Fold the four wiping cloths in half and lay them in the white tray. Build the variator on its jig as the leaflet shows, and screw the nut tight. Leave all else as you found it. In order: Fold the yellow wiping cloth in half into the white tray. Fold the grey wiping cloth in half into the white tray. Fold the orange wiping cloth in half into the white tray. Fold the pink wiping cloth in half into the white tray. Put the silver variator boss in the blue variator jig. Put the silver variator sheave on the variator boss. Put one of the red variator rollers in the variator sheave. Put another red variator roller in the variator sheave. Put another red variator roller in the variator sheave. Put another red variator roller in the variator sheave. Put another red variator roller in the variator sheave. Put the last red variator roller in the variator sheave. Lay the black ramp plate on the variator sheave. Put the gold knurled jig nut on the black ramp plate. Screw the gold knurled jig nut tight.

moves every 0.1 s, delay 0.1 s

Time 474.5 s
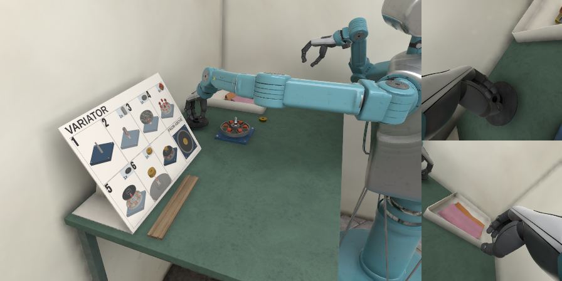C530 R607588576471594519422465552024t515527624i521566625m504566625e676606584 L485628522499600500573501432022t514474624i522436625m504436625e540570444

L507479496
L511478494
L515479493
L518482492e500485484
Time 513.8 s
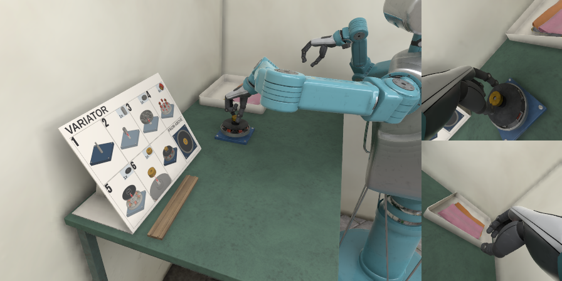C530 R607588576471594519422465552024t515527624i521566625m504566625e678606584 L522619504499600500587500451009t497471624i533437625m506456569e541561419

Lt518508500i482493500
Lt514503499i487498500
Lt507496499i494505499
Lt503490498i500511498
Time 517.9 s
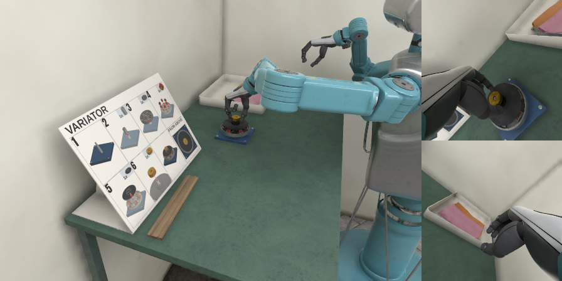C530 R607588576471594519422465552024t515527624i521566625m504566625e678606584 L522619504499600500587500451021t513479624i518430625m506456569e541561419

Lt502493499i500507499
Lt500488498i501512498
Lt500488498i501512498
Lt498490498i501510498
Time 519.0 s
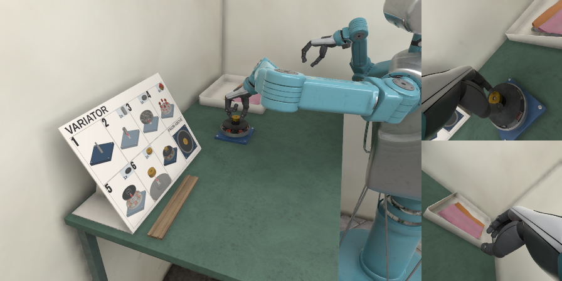C530 R607588576471594519422465552024t515527624i521566625m504566625e678606584 L522619504499600500587501451015t515475624i515434625m506456569e541561419

hold
Lt500502500i501498500
Lt499504500i500495500
Lt500504500
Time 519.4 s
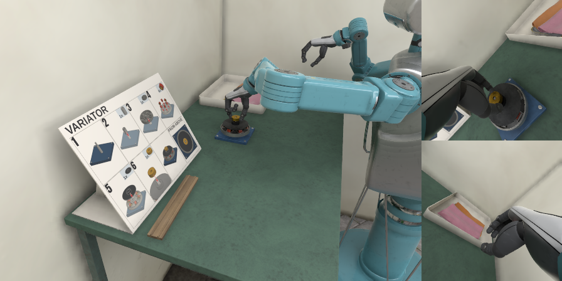C530 R607588576471594519422465552024t515527624i521566625m504566625e678606584 L522619504499600500587500451016t515475624i516434625m506456569e541561419

Lt501503500i499497500
Lt502501500i498499500
Lt502501500
Lt502499500i499501500
Lt501495499i500505499
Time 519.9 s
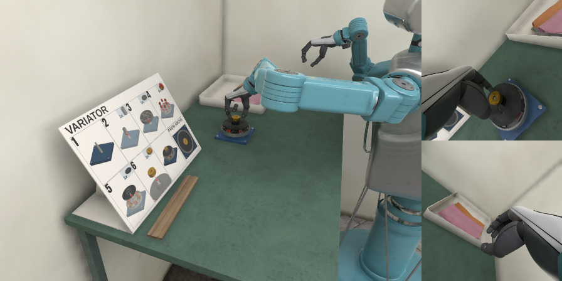C530 R607588576471594519422465552024t515527624i521566625m504566625e678606584 L522619504499600500587500451022t517479624i515429625m506456569e541561419

Lt501490499i501510499
Lt500487498i501513498
Lt498490498i502511498
hold
hold
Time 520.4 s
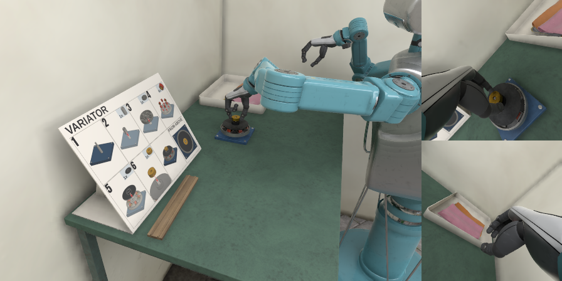C530 R607588576471594519422465552024t515527624i521566625m504566625e678606584 L522619504499600500587500451015t516475624i515434625m506456569e541561419

hold
hold
Lt498490498
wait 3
Lt501492498i501508498
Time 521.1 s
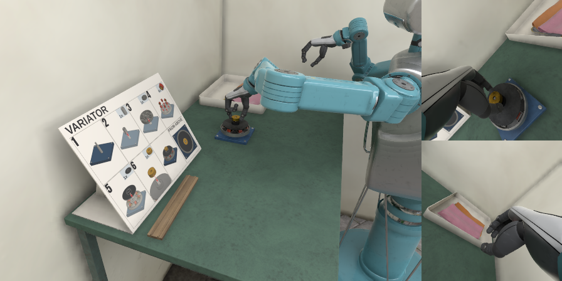C530 R607588576471594519422465552024t515527624i521566625m504566625e678606584 L522619504499600500587501451015t515475624i516434625m506456569e541561419

Lt501498499i500502499
Lt500503500i499496500
Lt500504500
hold
Li500498500
hold
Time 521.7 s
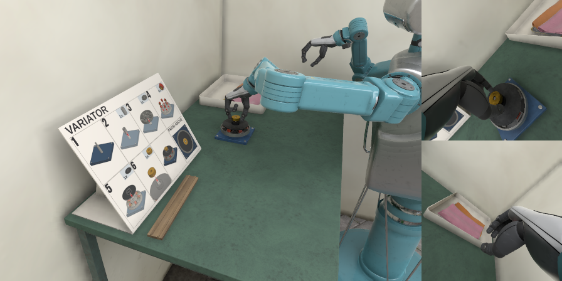C530 R607588576471594519422465552024t515527624i521566625m504566625e678606584 L522619504499600500587500451021t516479624i515429625m506456569e541561419

Li500499500
Lm500500501
Lt499499500i500499500m500500502
Lm500500502
Lt499498500i500502500m500501504
Lt500496500i500504500
Lm500500503
Li500504500
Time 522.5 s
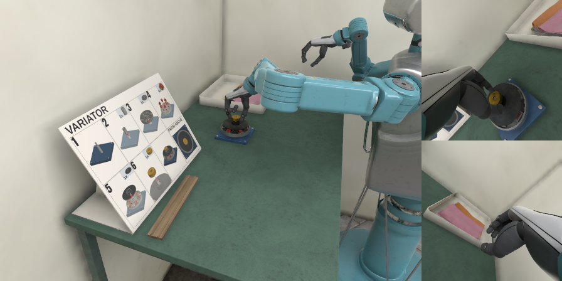C530 R607588576471594519422465552024t515527624i521566625m504566625e678606584 L522619504499600500587500451018t515477624i515430625m506457573e541561419

Lt500502500i500504500
Li500504500
Lt500497500i500502500
Lt501493499i501506498m500500497
Li501505498
Lt500493499i501507498m500500497
Lm500500497
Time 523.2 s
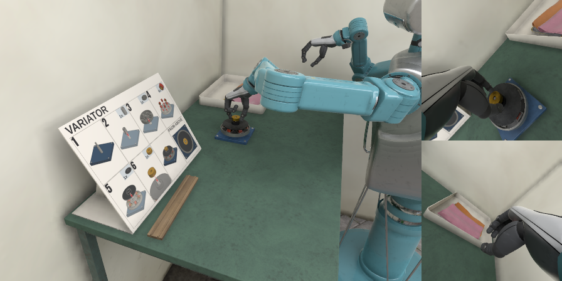C530 R607588576471594519422465552024t515527624i521566625m504566625e678606584 L522619504499600500587500451016t515476624i516433625m506456572e541561419

Lm500500497
Lm500500497
Lt501493499m500500497
Lm500500497
Li501507499m500500497
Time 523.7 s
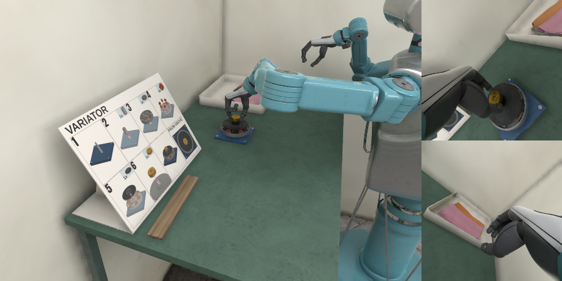C530 R607588576471594519422465552024t515527624i521566625m504566625e678606584 L522619504499600500587500451015t515475624i515433625m507456568e541561419

Lm500500497
hold
hold
Lm500499498
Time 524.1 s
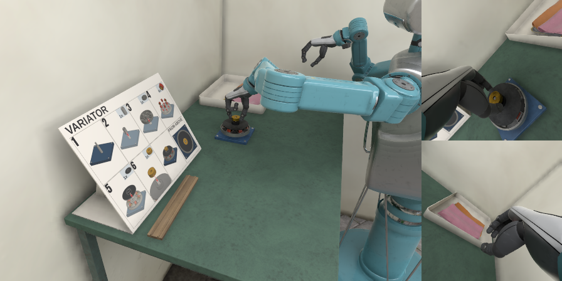C530 R607588576471594519422465552024t515527624i521566625m504566625e678606584 L522619504499600500587500451015t515475624i516433625m507456564e541561419

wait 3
Lm500500501
Lt500502500i500498500m500500502
Lt500505500i500495500m500500503
hold
Lt501503500i499497500m500500503
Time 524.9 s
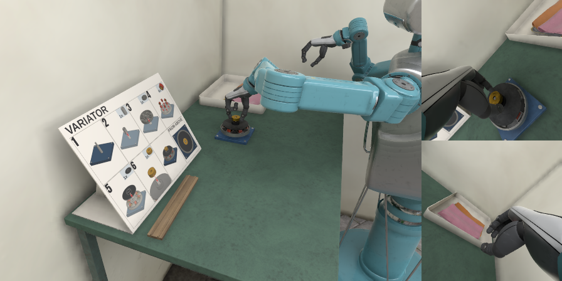C530 R607588576471594519422465552024t515527624i521566625m504566625e678606584 L522619504499600500587500451020t515478624i516430625m507455565e541561419

Lt502501500
hold
Lt501497500i499503500m500500501
Lt500492499i500508499
Lt500488498i501512498m500500501
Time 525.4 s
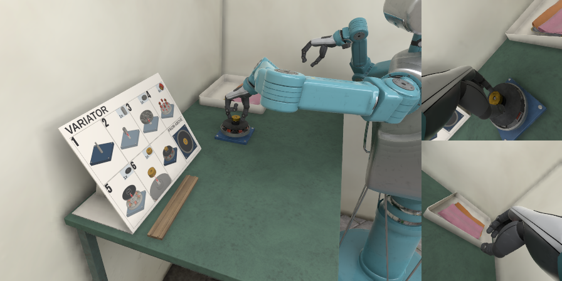C530 R607588576471594519422465552024t515527624i521566625m504566625e678606584 L522619504499600500587500451021t517479624i514430625m507455567e541561419

Lt498489498i502512498
Lt498490498m500500501
Lt496490498i503510498m500500501
Lt496490498i505510497
Lt494489498i506511497m500500501
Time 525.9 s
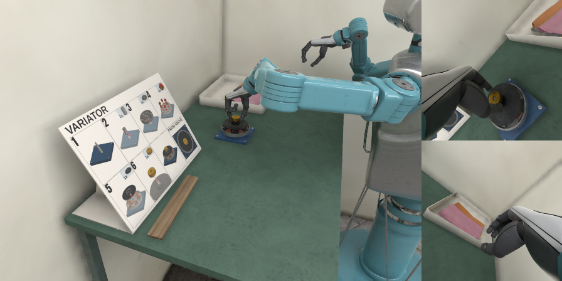C530 R607588576471594519422465552024t515527624i521566625m504566625e678606584 L522619504499600500587500451016t515475624i515434625m507455568e541561419

Lt493487498i506512497
Lt494486499i505512498
Lt496485499i504513498
Lt498485499i502513498
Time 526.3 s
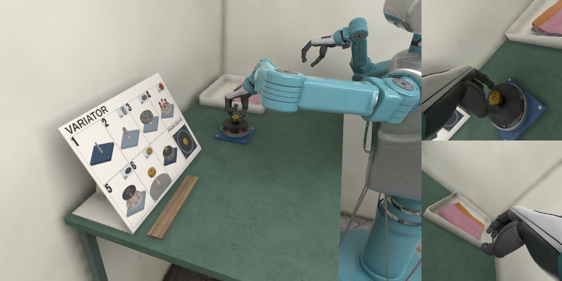C530 R607588576471594519422465552024t515527624i521566625m504566625e678606584 L522619504499600500587500451013t506473624i525436625m507455569e541561419

Lt495495500i504504500
Lt495499500i504500500
Lt495501500i503498500
Lt499503499i501496499
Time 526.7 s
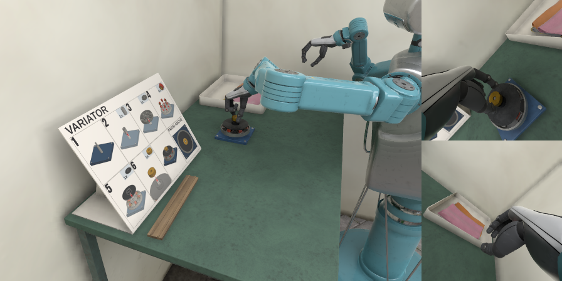C530 R607588576471594519422465552024t515527624i521566625m504566625e678606584 L522619504499600500587500451007t498469625i532440626m507455569e541561419

Lt506507499i494492499
Lt515509500i487491500
Lt519509500i483492500
Lt514504500i487498500
